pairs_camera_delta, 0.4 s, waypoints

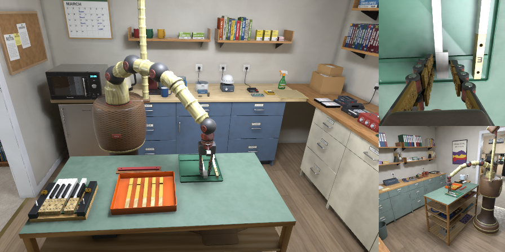R 89 252 1377, -3 90 43, 100 -1 8, 30. Base. Camera 853, 2 -91 -42

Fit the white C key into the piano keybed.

position x=+0 y=+1 z=+0 rotation rx=+0.2 ry=+0.1 rz=-0.1 grip=-15 | base forward=+0 left=+0 turn_left=+0.0
